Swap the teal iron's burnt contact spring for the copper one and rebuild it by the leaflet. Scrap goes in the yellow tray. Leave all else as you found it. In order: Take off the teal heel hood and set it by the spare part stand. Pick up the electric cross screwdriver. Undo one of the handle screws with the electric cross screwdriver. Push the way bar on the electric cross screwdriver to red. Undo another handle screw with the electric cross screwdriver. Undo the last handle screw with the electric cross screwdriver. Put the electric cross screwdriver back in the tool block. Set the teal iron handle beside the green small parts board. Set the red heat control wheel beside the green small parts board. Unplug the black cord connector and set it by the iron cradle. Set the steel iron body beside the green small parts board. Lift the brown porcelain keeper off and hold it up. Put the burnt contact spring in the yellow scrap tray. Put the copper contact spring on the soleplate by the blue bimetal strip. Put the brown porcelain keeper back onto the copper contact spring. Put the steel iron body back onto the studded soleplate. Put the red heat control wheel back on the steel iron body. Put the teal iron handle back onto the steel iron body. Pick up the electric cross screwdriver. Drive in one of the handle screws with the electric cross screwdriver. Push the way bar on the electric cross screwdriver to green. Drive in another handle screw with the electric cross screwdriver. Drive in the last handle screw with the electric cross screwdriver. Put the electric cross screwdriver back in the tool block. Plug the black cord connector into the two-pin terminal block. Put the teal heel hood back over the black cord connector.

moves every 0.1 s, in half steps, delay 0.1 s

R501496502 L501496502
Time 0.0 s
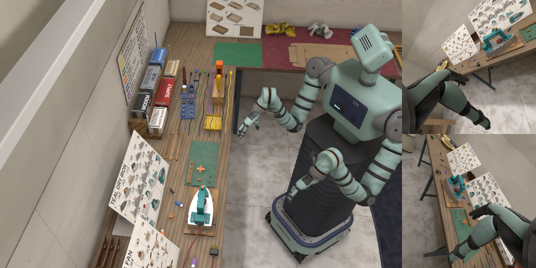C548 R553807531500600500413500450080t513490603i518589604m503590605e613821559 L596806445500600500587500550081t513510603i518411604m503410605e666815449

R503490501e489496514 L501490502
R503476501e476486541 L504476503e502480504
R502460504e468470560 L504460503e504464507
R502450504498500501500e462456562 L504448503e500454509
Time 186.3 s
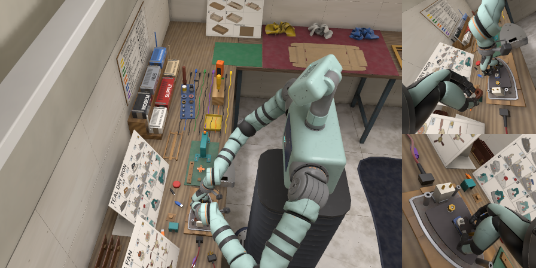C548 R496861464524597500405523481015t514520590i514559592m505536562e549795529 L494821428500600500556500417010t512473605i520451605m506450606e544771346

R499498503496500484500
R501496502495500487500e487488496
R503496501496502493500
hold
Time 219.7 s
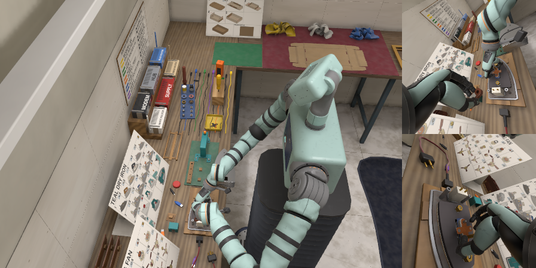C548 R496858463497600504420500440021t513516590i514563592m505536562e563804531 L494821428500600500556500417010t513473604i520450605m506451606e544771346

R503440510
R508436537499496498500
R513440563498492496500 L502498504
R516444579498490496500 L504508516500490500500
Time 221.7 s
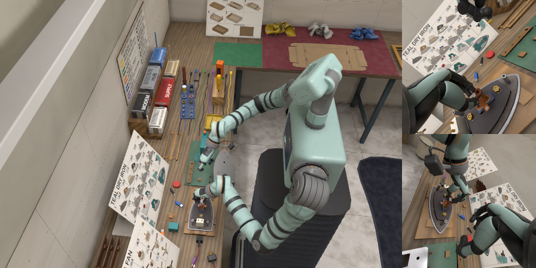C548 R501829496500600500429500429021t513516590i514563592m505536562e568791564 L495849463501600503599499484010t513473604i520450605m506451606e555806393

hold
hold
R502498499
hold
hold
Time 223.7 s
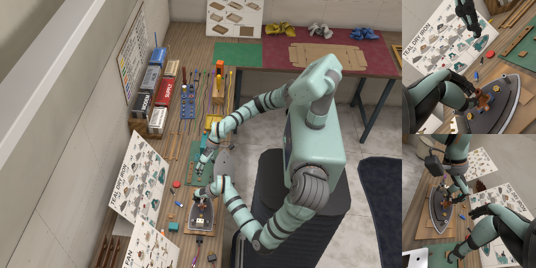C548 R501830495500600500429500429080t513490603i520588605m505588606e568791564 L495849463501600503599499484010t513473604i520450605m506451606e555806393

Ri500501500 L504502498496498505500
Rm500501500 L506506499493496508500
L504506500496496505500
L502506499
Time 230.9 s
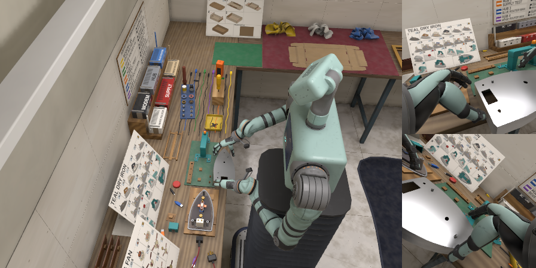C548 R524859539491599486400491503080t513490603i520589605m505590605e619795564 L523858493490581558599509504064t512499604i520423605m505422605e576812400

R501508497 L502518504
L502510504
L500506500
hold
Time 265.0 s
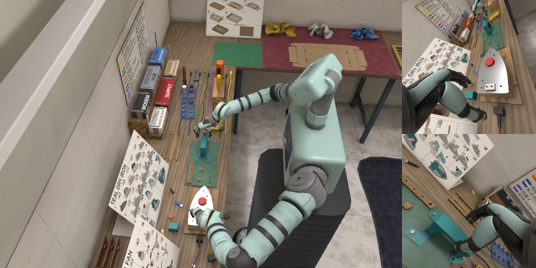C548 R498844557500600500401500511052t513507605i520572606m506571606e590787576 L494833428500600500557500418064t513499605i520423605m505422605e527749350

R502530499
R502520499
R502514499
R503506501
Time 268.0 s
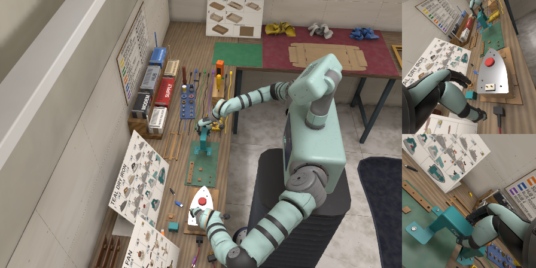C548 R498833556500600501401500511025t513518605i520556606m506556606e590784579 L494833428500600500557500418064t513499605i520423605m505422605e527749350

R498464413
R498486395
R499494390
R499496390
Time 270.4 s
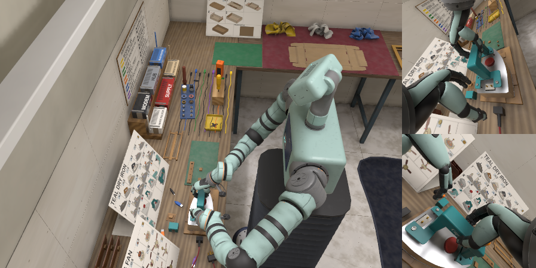C548 R495832459500600501400500510025t513518605i520556606m506556606e557801520 L494833427500600501557500418064t513499605i520423605m505422605e527749350

hold
hold
R503496505
hold
hold
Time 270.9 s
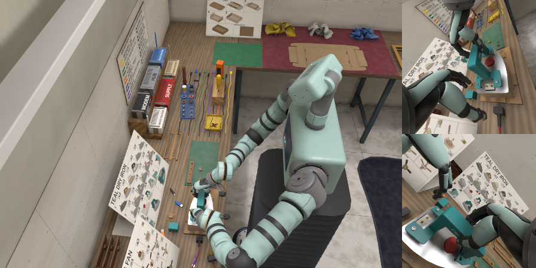C548 R495832460500600501400500510025t513518605i520556606m506556606e557801520 L494833427500600501557500418064t513499605i520423605m505422605e527749350

R504494503
hold
hold
hold
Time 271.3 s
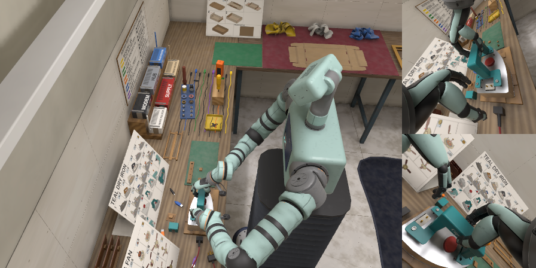C548 R495831460500600501400500510025t513518605i520556606m506556606e558802520 L494833427500600501557500418064t513499605i520423605m505422605e527749350

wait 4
R502500499
R504504498499502503500
R503504501
R503504501
R503504501
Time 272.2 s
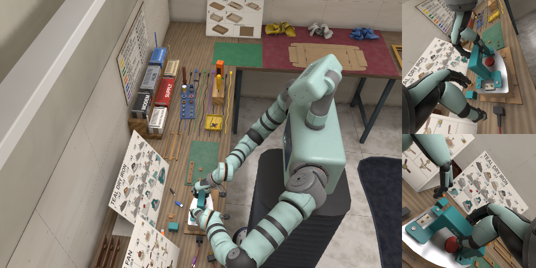C548 R495833459499600501401499511025t513518605i520556606m506556606e558802520 L494833427500600501557500418064t513499605i520423605m505422605e527749350

R501504502
hold
hold
hold
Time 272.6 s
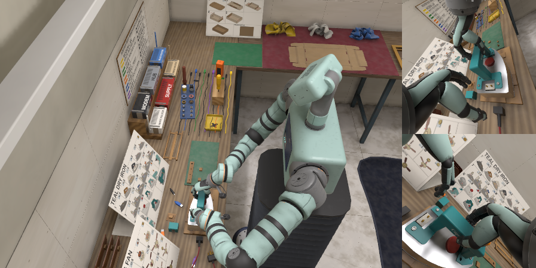C548 R495834459499600501401499511025t513518605i520556606m506556606e558802520 L494833427500600501557500418064t513499605i520423605m505422605e527749350

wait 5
R504498503
R505500502
hold
R503500501
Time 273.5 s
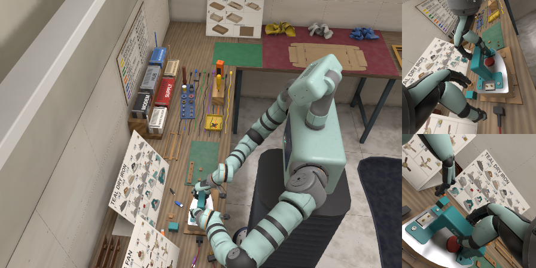C548 R495835459499600501401499511025t513518605i520556606m506556606e558802520 L494833427500600501557500418064t513499605i520423605m505422605e527749350

R503502501
R501502502
R502502504
R504502503
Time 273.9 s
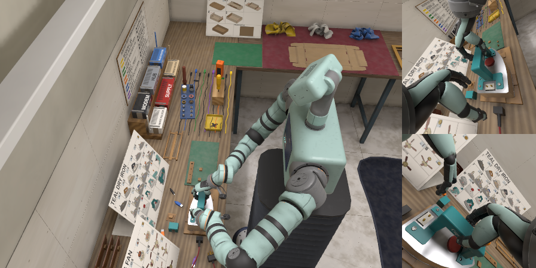C548 R495836459499600501401499511025t513518605i520556606m506556606e558802521 L494833427500600501557500418064t513499605i520423605m505422605e527749350

R502500504500498500500
hold
R503496505500498500500
R503496505500496500500
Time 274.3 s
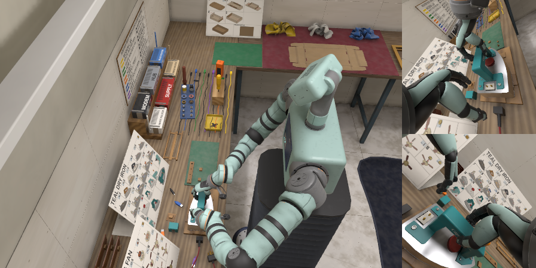C548 R495837460499600501400499509025t513518605i520556606m506556606e558802521 L494833427500600501557500418064t513499605i520423605m505422605e527749350

hold
hold
R503496501500502500500
R502496499500504500500
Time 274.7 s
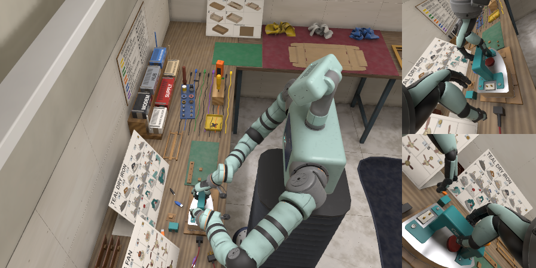C548 R495837460499600501400499509025t513517605i520556606m506556606e558802522 L494833427500600501557500418064t513499605i520423605m505422605e527749350

R502496499
R504496498500502500500
hold
hold
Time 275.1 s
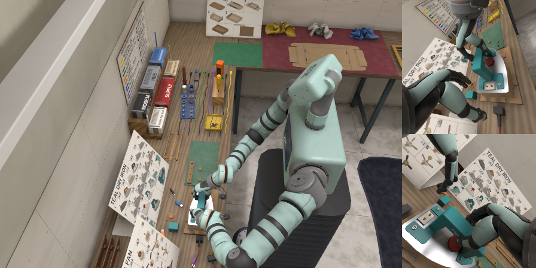C548 R496837459499600501401499510025t513517605i520556606m506556606e558802520 L494833427500600501557500418064t513499605i520423605m505422605e527749350

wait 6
R501498502
R501500502
R503502501
hold
R504500503
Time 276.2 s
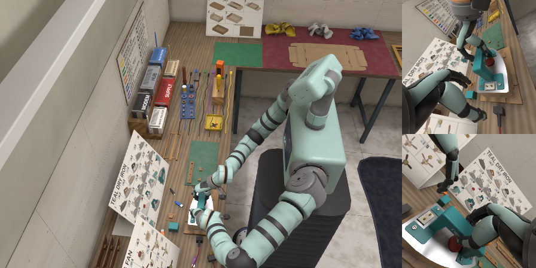C548 R495837459499600501401499510025t513518605i520556606m506556606e558802520 L494833427500600501557500418064t513499605i520423605m505422605e527749350

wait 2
R503500501t501517496i499492498m499491497 Lt500501500i500499500m500499500
Rt500506499i500497499m500497499
R503498501t500499500i500501500m500501500
Rt500499500i500501500m500501500
Rt500498500i500502500m500502500
Rt500498500i500502500m500502500
Rt500495500i500507500m500507500
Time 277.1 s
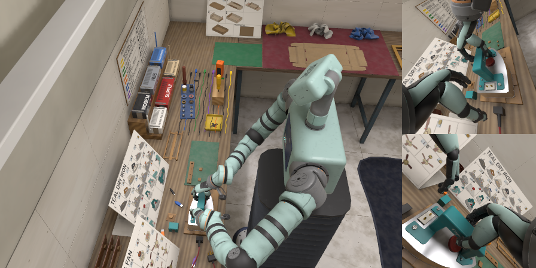C548 R495837459499600501401499510031t513515605i520559606m506559606e558802520 L494833427500600501557500418066t513500605i520422605m505422605e527749350

Rt500491500i500511500m500512500
Ri500511499m500511499
Rt500497500m500506499
Ri500503500
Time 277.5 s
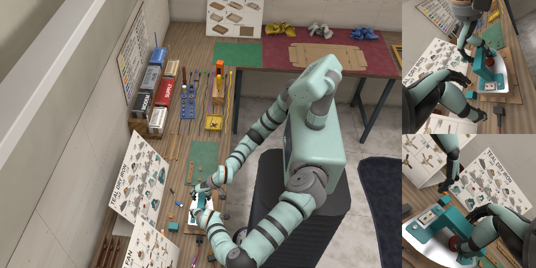C548 R496837459499600501401499510050t512507605i520570605m506570605e558802520 L494833427500600501557500418066t513500605i520422605m505422605e527749350

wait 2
Ri500499500
hold
R502496504
R502492504
R503484501
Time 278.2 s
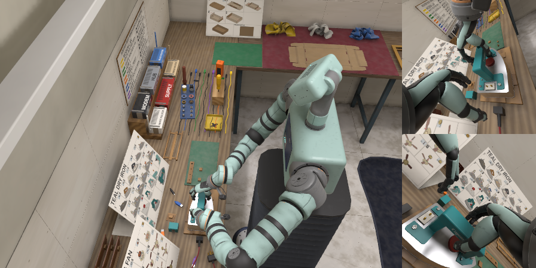C548 R495837459499600501401499510050t512508605i520571605m506571605e558802521 L494833427500600501557500418066t513500605i520422605m505422605e527749350

R503472501e495498498
R503448501e495498494
R502424504e496498484 L503492501
R502410512e501498479 L503468501
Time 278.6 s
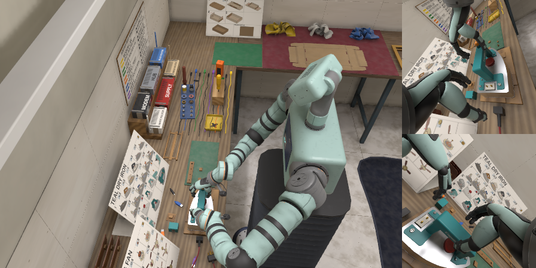C548 R496829459499600501401499510050t512508605i520571605m506571605e558802520 L494833427500600501557500418066t513500605i520422605m505422605e527749350

R506408529e503502485 L502442504500498500500
R510434562e513508516 L500422509500492500500
R510468594e513508561 L499418516499484498500
R510482607e505496597 L497434524499476498500
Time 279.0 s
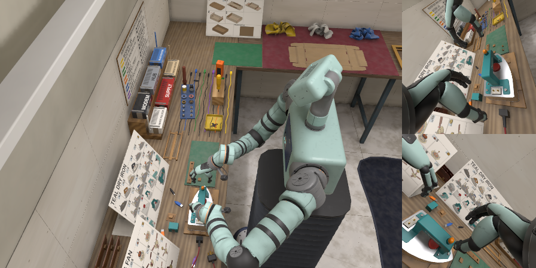C548 R497812472499600500401499510050t512508605i520570605m506571605e560803523 L494818429500600501562500422066t513500605i520422605m505422605e527739348

R511484612e510492598 L495458530498470501500
R512484611e524494586 L493476531498466501500
R513486608501500497500e532492583 L494484528500464500500
R512484606 L494486528501464502500
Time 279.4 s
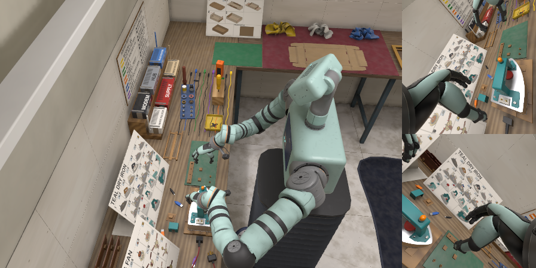C548 R499809496499600500400499510050t512508605i520570605m506571605e565801544 L492812435501600500580499440066t513500605i520422605m505422605e524741352

R512484606 L494490528501466502500e474518536
R513484608500500500500 L494492528500466500500e471512540
R511484604 L495492530500466500500
R510486589 L495492530498466501500
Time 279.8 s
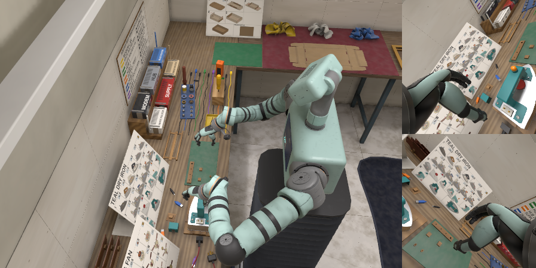C548 R501806519499600500400499510050t512508605i520570605m506571605e574796561 L490810441501600501593500463066t513500605i520422605m505422605e518745360

R508490568502498499500 L494492528498466501500
R505494536 L494492528500466500500
R503496510 L494492528501466502500
L493492526499464503500
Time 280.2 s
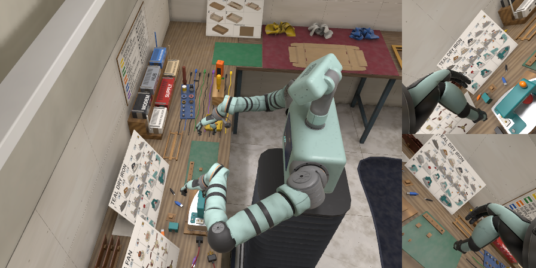C548 R502805529500600500400500508050t512508605i520570605m506571605e579793568 L488809448500600500599500489066t513500605i520422605m505422605e512748372

L495492525500464500500
L496492527500466500500
L496492527500468500500
L496494522500472500500
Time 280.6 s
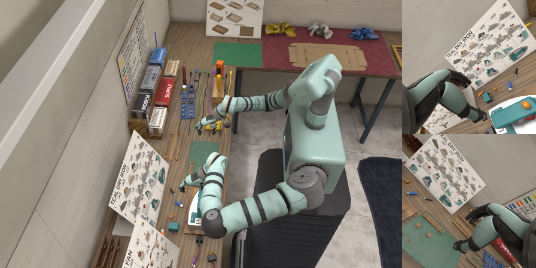C548 R502805529500600500400500509050t512508605i520570605m506571605e579793568 L487808454500600500599500516066t513500605i520422605m505422605e508749384

L498494517498478501500
L500496509498488501500
L501496502
hold
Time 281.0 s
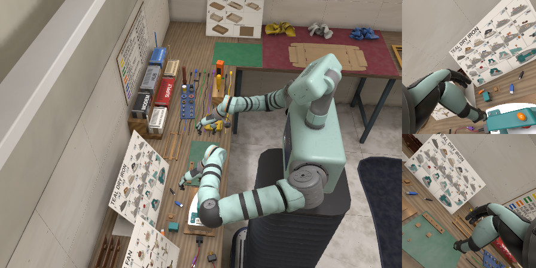C548 R502805529500600500400500509050t512508605i520570605m506571605e579793568 L486807457500600500597500526066t513500605i520422605m505422605e507749389

hold
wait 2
R501498497 L503498496
R502498495
hold
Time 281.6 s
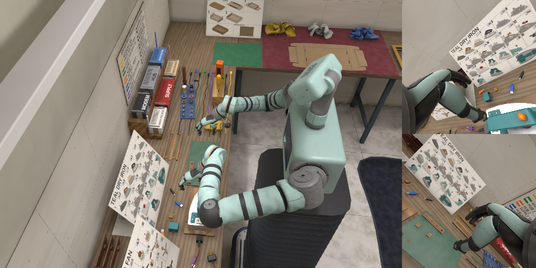C548 R502805529500600500400500509050t512508605i520570605m506571605e579793567 L486807456500600500597500526066t513500605i520422605m505422605e507749389

hold
hold
B500499500
B501495499
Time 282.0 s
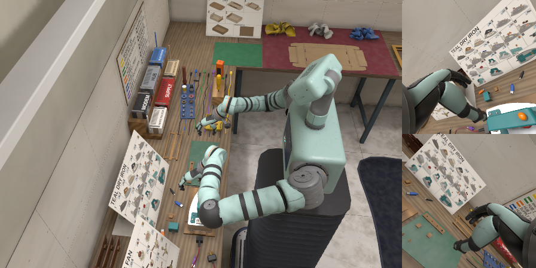C548 R502805528500600500400500509050t512508605i520570605m506571605e579793568 L486808456500600500597500526066t513500605i520422605m505422605e507749389

B501489497
L502498504500498500500 B502483495
B503477494
L502496508 B503471493
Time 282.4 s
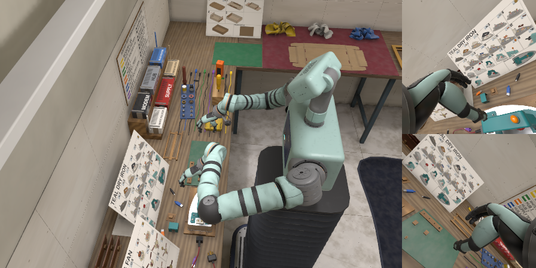C548 R503805534500600501400500510050t512508605i520570605m506571605e579793572 L486808462500600500597500526066t513500605i520422605m505422605e506749394

B504466492
B505461490
B505456489
B505452488
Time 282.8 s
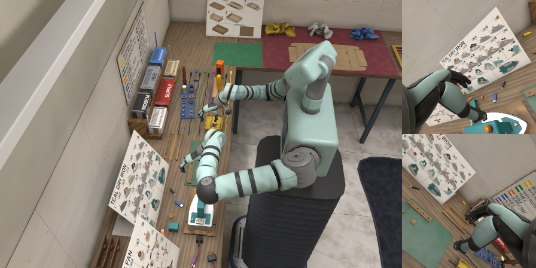C548 R505805553500600501401500513050t512508605i520570605m506571605e582793587 L486807482500600500597500523066t513500605i520422605m505422605e504748412

B506448487
B506444485
R502498504 B506440484
B507437484
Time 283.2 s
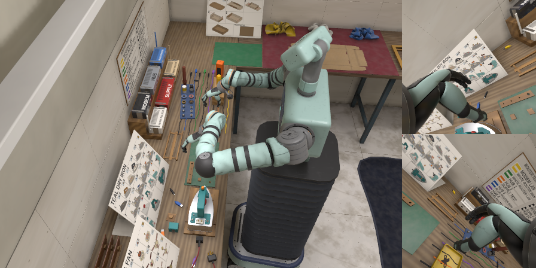C548 R510805585500600501402500517050t512508605i520570605m506571605e590793618 L488808515500600500598500518066t513500605i520422605m505422605e503748446

B507434484
B507432483
B508431482
B508430482
